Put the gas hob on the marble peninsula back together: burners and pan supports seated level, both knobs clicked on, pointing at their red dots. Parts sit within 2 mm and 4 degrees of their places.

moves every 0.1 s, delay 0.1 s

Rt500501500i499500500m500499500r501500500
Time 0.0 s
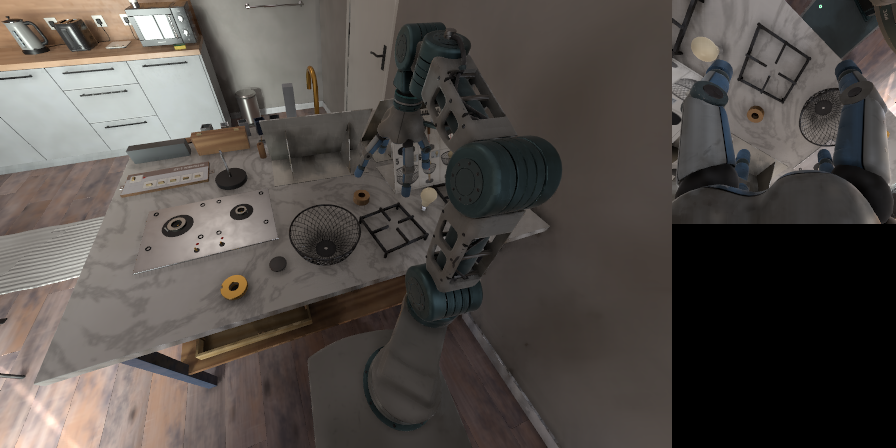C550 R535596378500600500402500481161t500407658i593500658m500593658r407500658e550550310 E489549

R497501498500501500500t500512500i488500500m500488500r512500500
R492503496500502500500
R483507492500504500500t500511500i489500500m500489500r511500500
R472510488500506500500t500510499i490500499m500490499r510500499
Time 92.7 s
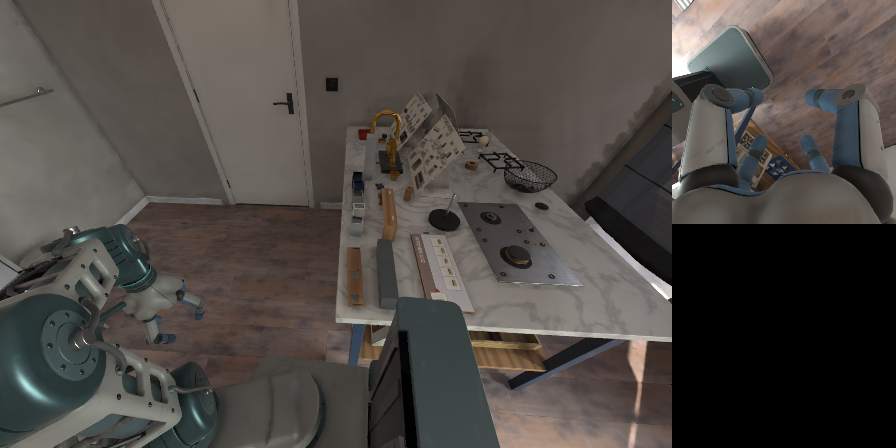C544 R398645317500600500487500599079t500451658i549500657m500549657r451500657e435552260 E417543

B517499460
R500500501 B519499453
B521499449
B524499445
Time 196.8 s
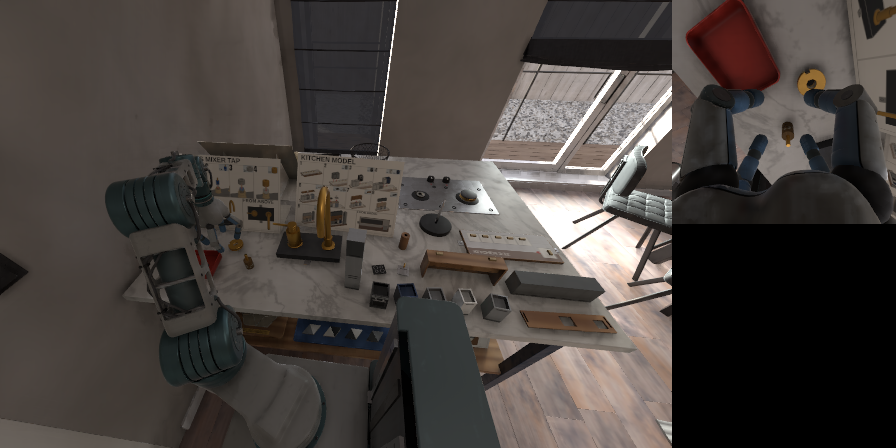C544 R399649391500600499596500527077t500452658i548500658m500548657r452500657e423563327 E417543

R499511524
R500516513
R500515506
R500511502
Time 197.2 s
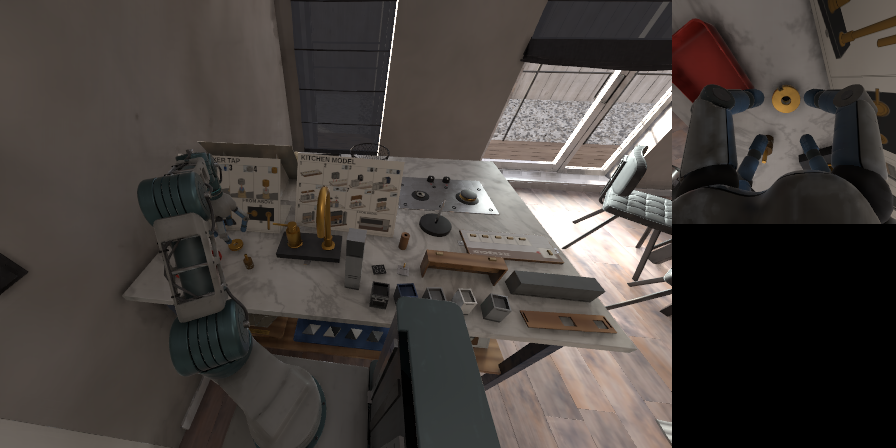C544 R399656403500600500596500527077t500452658i548500658m500548657r452500657e423571339 E417543

R500505499500500500500
hold
hold
hold
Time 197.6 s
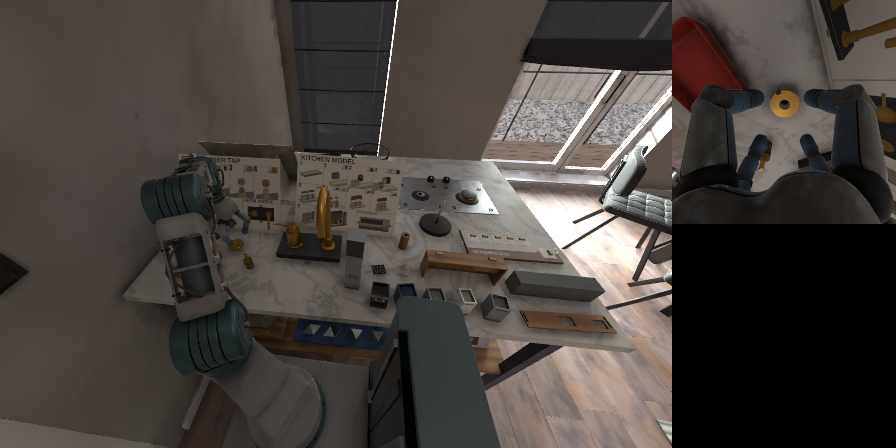C544 R399658403500600500596500527077t500452658i548500658m500548657r452500657e423571339 E417543

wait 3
R500505500
R499511501
R499519501500499500500
R500524501500498500500
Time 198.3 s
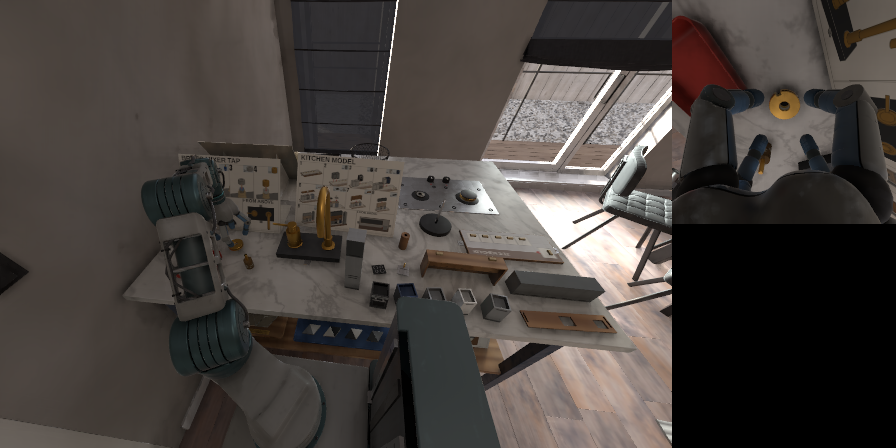C544 R399660404500600500596500527077t500452658i548500658m500548657r452500657e422572340 E417543

R500525501
R500521501
R500515500
R500509499
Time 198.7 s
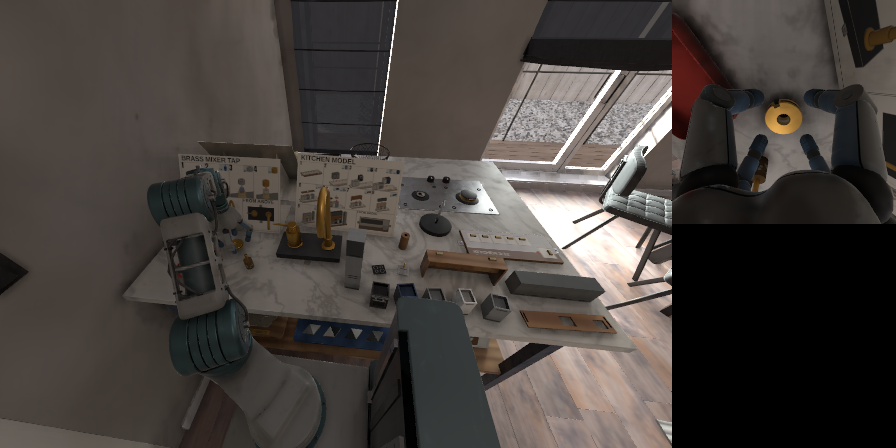C544 R399671404500600500596500529077t500452658i548500658m500548657r452500657e421576343 E417543

hold
hold
hold
hold
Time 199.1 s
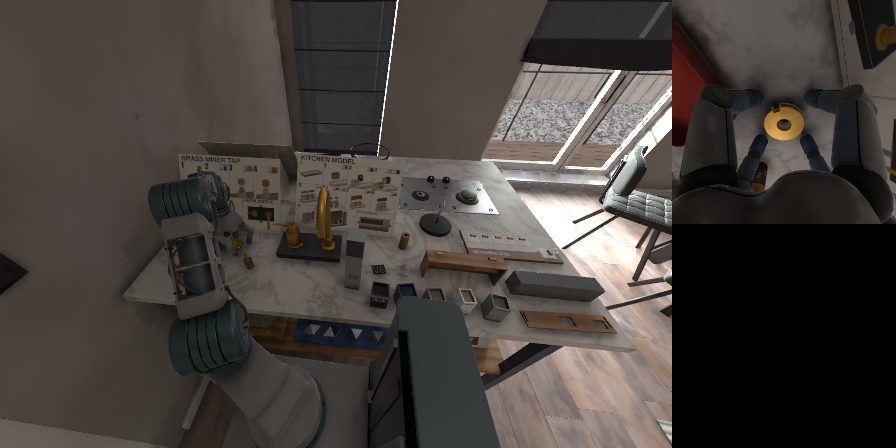C544 R399672404500600500596500529077t500452658i548500658m500548657r452500657e421576343 E417543

Rt500506500i494500500m500494500r506500500
Rt500513500i488500500m500488500r512500500
Ri488500500
Rt500513500i488500500m500488500r512500500
Rt500513500i488500500m500488500r512500500
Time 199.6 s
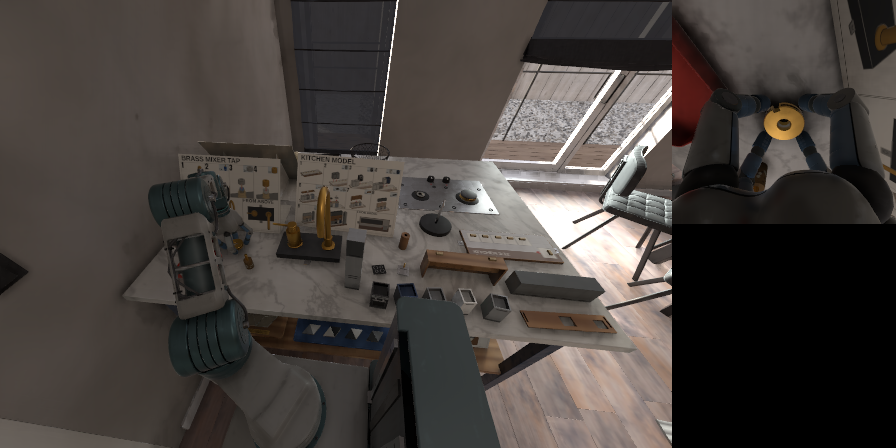C544 R399672404500600500596500529053t500465658i536500658m500537657r463500657e421576343 E417543

Rt500507500i488500500m500499500r504500500
Rt500505497i493500497m500492497r507500497
Rt500514493i481500491m500478491r520500491
Rt500522489i469500483m500466484r533500484
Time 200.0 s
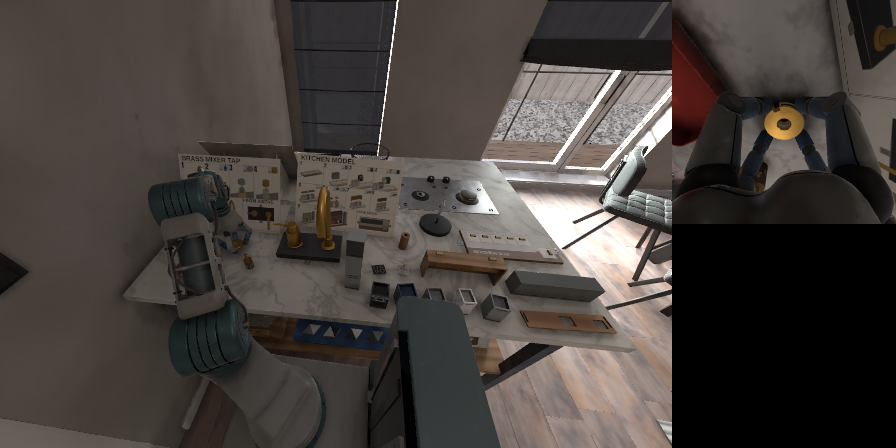C544 R399672404500600500596500529050t500467658i533500658m500536658r465500657e421576343 E417543

Rt500524489i466500482m500464482r535500483
Rt500524489
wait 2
R500494500
R500486500
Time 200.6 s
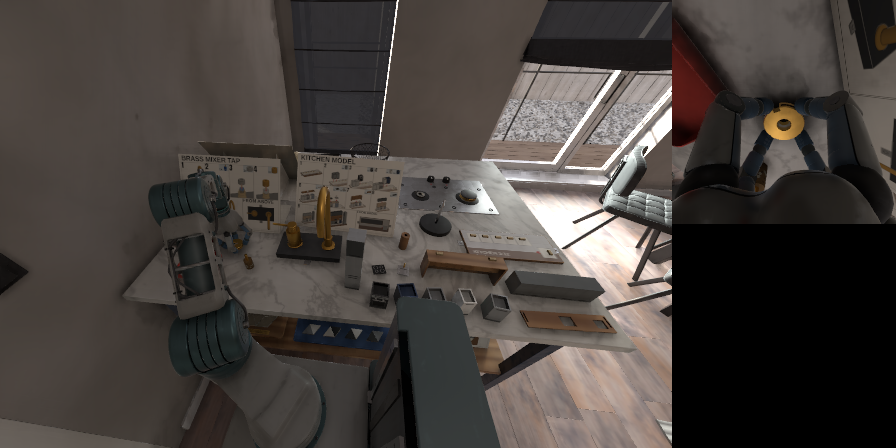C544 R399672404500600500596500529048t500468657i532500657m500535657r465500657e421576343 E417543

R500473500
R500461498500498500500
R500455492500493500500
R500455485500488500500
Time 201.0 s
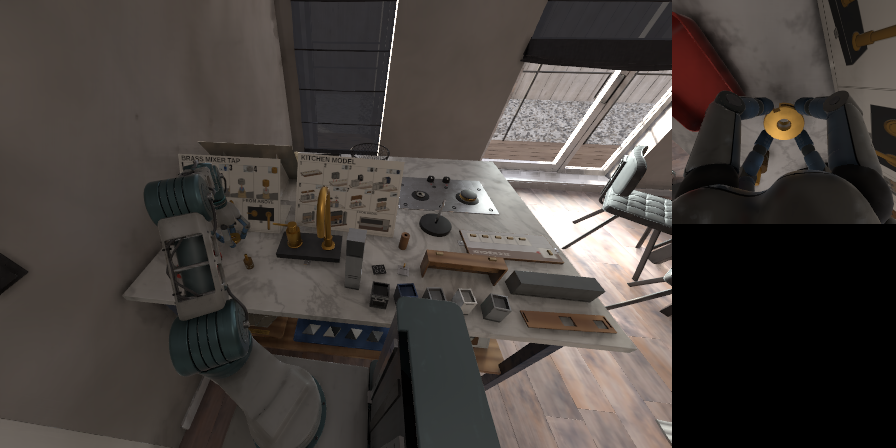C544 R399659403500600500595500531048t500468657i532500657m500535657r465500657e423570338 E417543

R499465477500481500500
R499476471499476499500
R499488468499473499500
R499496468499472500500
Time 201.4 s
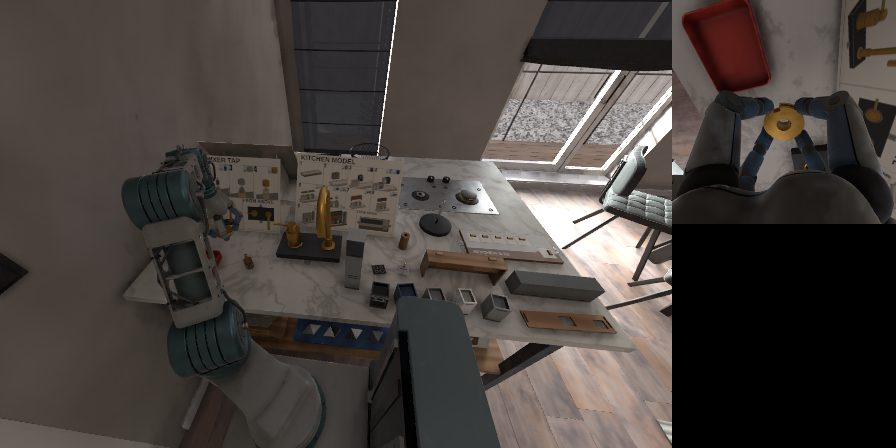C544 R398645393500600500581500558048t500468657i532500657m500535657r465500657e424562326 E417543

R500499467499472500500
R500499467500472500500
R499499467500473499500
R499500467499473499500
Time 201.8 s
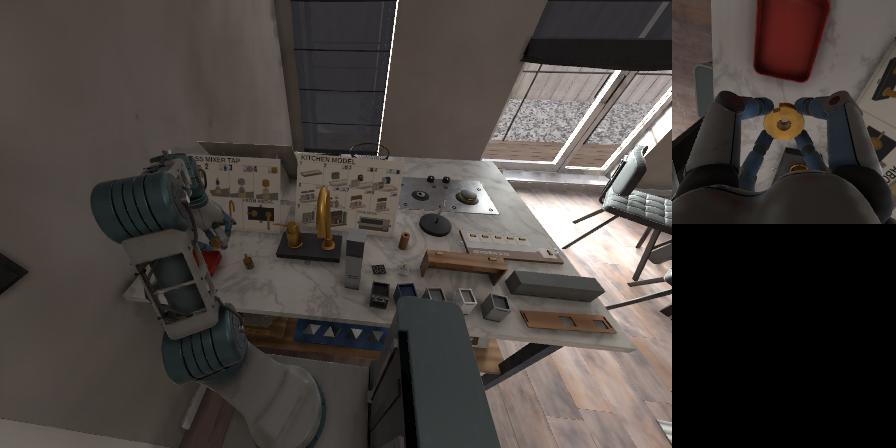C544 R398645380499600501554500584048t500468657i532500657m500535657r465500657e426558317 E417543

R499500467499472500500
R500500467499472500500
R500499467500472500500
R499499468500473499500
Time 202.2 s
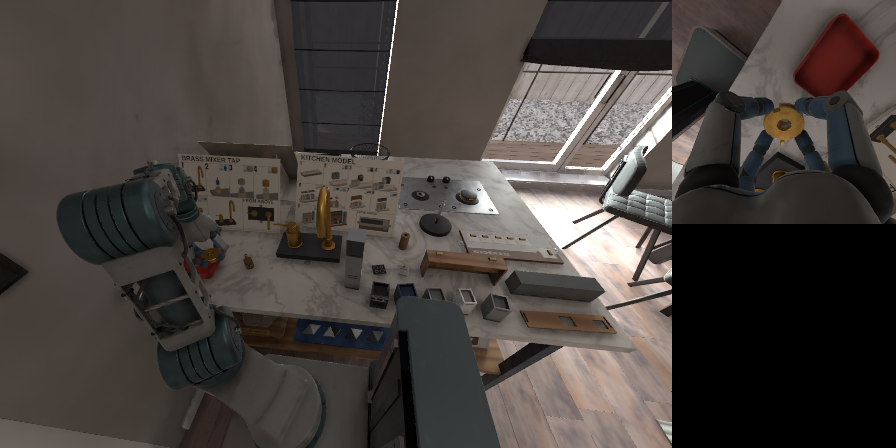C544 R398645366499600500515500599048t500468657i532500657m500535657r465500657e428554305 E417543

R499500468499473499500
R499500467499472500500
R500500467499472500500
R500499467500473500500
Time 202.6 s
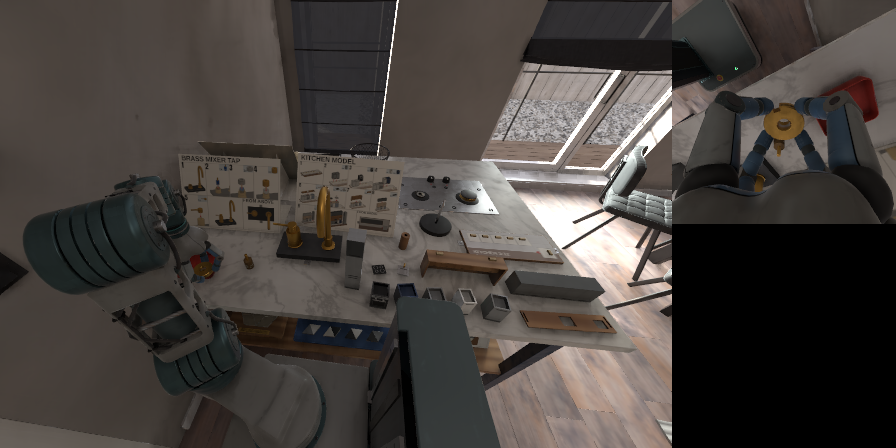C544 R398645350499600500468500595048t500468657i532500657m500535657r465500657e433552291 E417543

R499499468500473499500
R500500468499472499500t500523490m499465482r534501483
R500500468499472500500m499465482r534501483
R499500468499473500500m499465482r534501483
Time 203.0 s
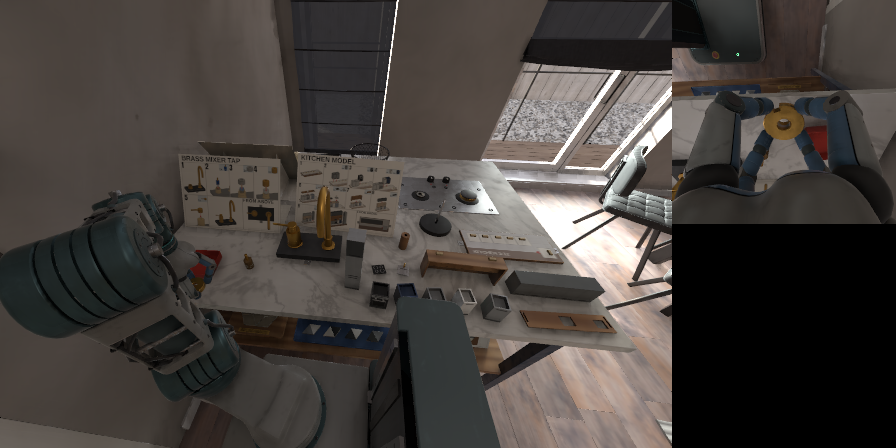C544 R398645337500600500436500577048t500468657i532500657m500535657r465500657e437552283 E417543

R499499468500473500500i467501482m499465482r534501483
R500500469500474500500i467501482m499465482r534501483
R500500474499478499500i467501483m499465482r534501483
R500500480499483499500i467501483m498465482r534501483
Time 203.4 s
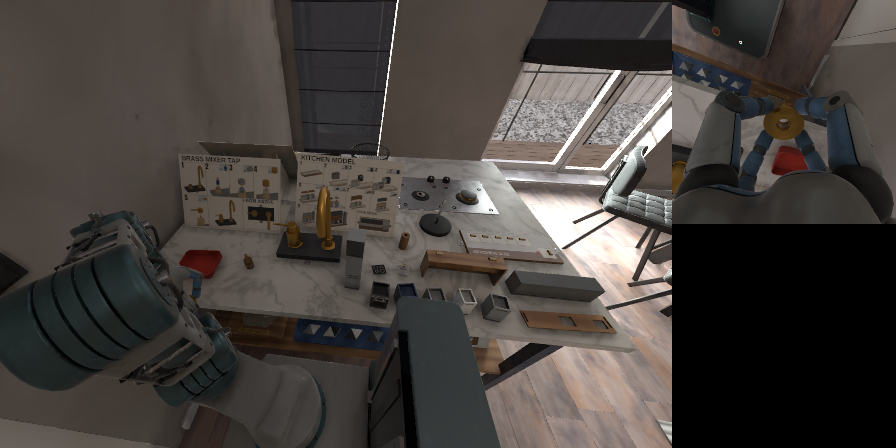C544 R398645322500600500409499541048t500468657i532500657m500535657r465500657e445554273 E417543

R499500487499489500500i467501483m498465482r534501483
R500499492500493500500i467501483m498465482r534501483
R500499496i467501483m498465482r534501483
Ri467501483m498465482r534501483
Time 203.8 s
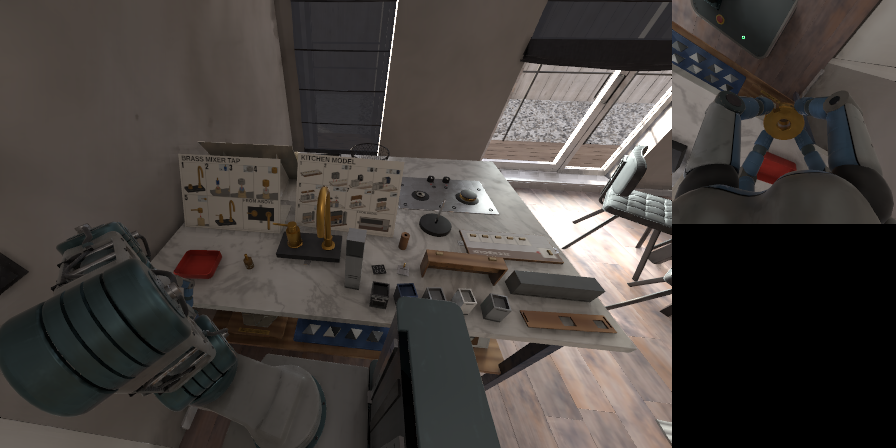C544 R397645317500600500403500526048t500468657i532500657m500535657r465500657e448555271 E417543

R500500500i467501483m498465482r534501483
Ri467501483m498465482r534501483
Ri467501483m498465482r534501483
Ri467501483m498465482r534501483 B497500500
Ri467501483m498465482r534501483 B493500500
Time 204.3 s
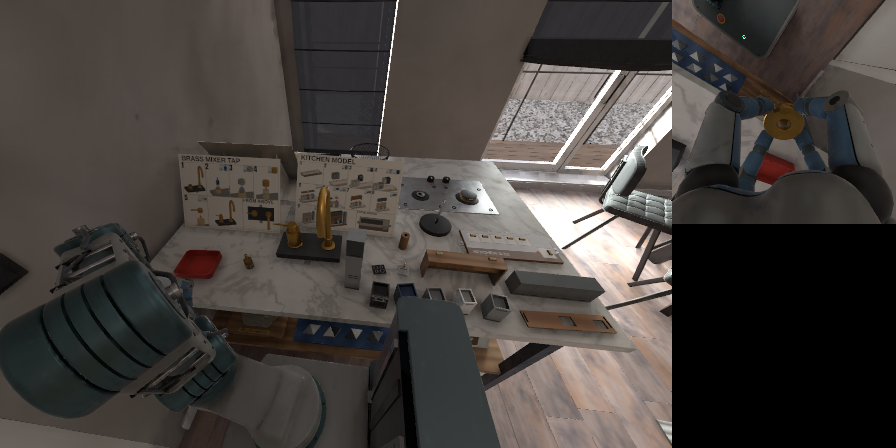C544 R397645317500600500403500526048t500468657i532500657m500535657r465500657e448555271 E417543

Ri467501483m498465482r534501483 B487500500
Ri467501483m498465482r534501483 B482500500
Ri467501483m498465482r534501483 B477500500
Ri467501483m498465482r534501483 B472500501
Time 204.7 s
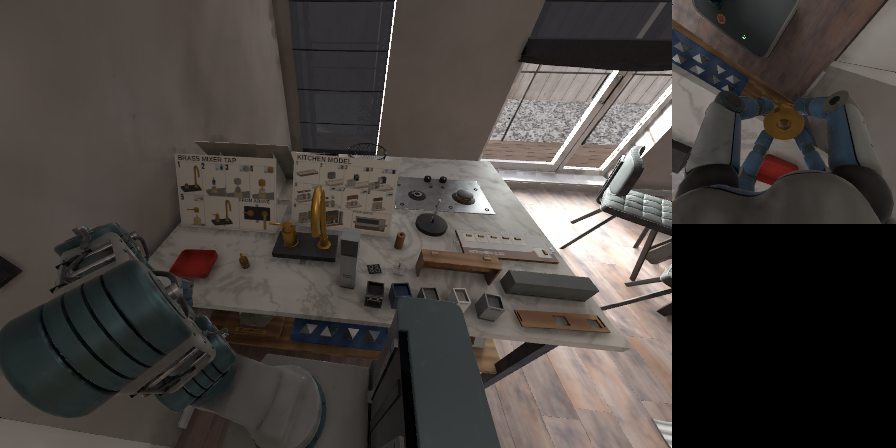C544 R398645317500600500403500526048t500468657i532500657m500535657r465500657e449555271 E417543

Ri467501483m498465482r534501483 B466500501
Ri467501483m498465482r534501483 B462500501
Ri467501483m498465482r534501483 B458500500
Ri467501483m498465482r534501483 B453500501
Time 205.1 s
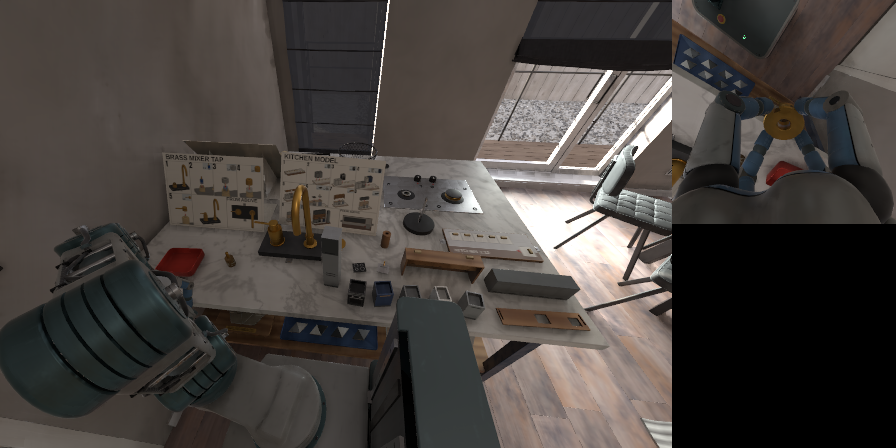C544 R398645317500600500403500526048t500468657i532500657m500535657r465500657e448555271 E417543

Ri467501483m498465482r534501483 B449500501
Ri467501483m498465482r534501483 B446500501
Ri467501483m497465482r534501483 B442500501
Ri467501483m497465482r534501483 B439500501
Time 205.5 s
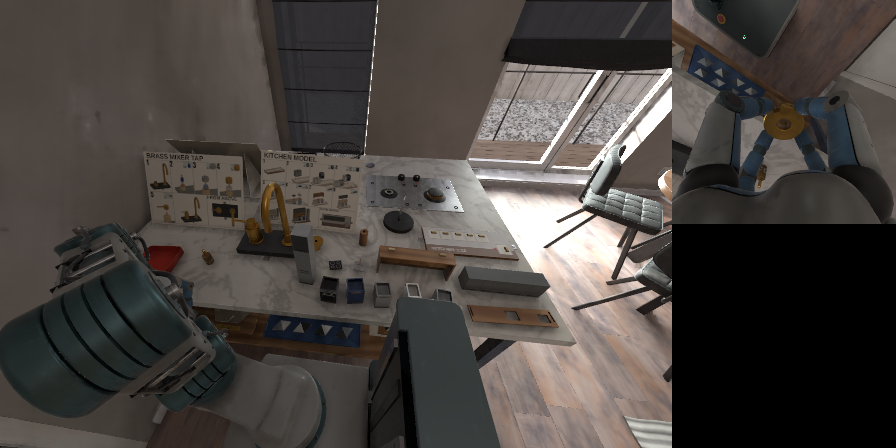C544 R398645317500600500403500526048t500468657i532500657m500535657r465500657e448555271 E417543

Ri467501483m497465482r534501483 B437500501
Ri467501483m497465482r534501483 B435500501
Ri467501483m497465482r534501483 B432500501
Ri467501483m497465482r535501483 B430500501
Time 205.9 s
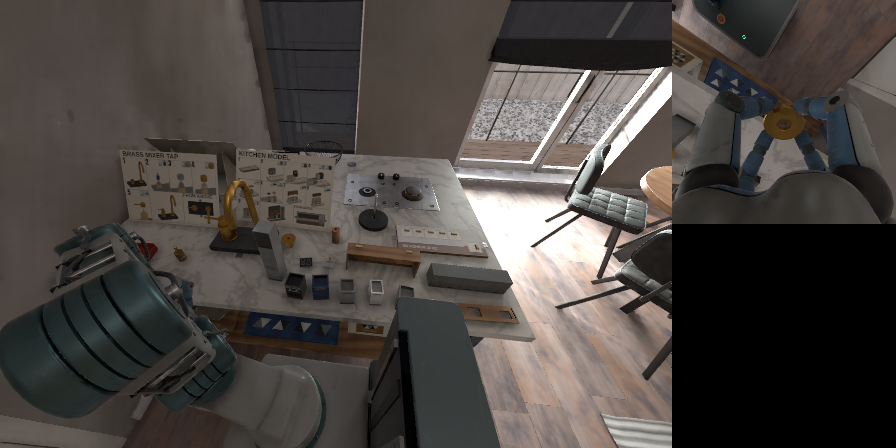C544 R398645317500600500403500526048t500468657i532500657m500535657r465500657e452555271 E417543

Ri467501483m497465482r535501483 B429500501
Ri467501483m497465482r535501483 B429500501
Ri467501483m497465482r534501483 B429500501
Ri467501483m497465482r534501483 B428500501
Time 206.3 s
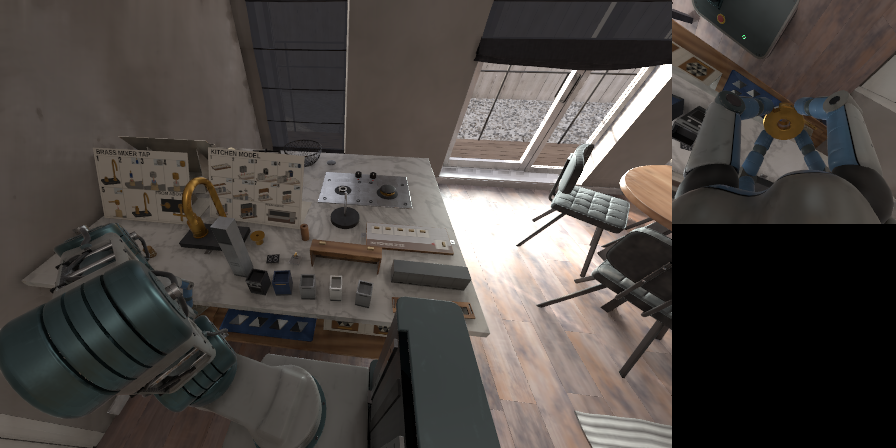C544 R398645317500600500403500526048t500468657i532500657m500535657r465500657e452555271 E417543

Ri467501483m497465482r535501483 B428500501
Ri467501483m497465482r535501483 B429500501
Ri467501483m497465482r535501483 B431500501
Ri467501483m497465482r535501483 B432500501
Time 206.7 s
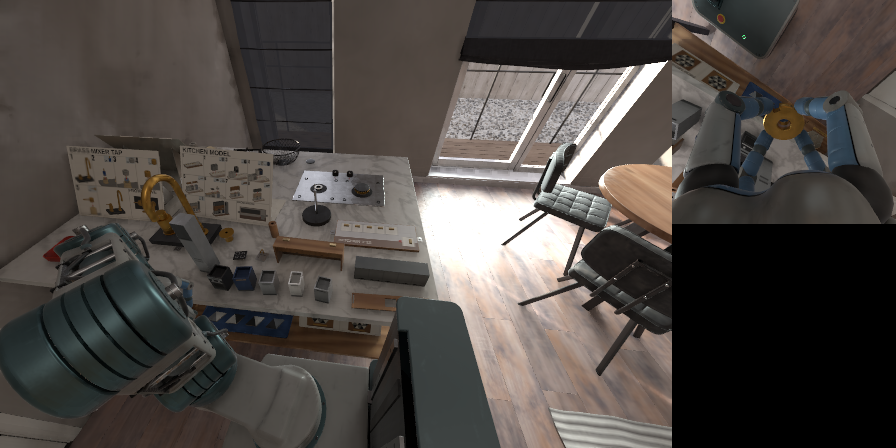C544 R397645317500600500403500526048t500468657i532500657m500535657r465500657e451555271 E417543

Ri467501483m497465482r535501483 B434500501
Ri467501483m497465482r535501483 B437500501
Ri467501483m497465482r535501482 B439500501
Ri467501483m497465482r535501482 B442500501
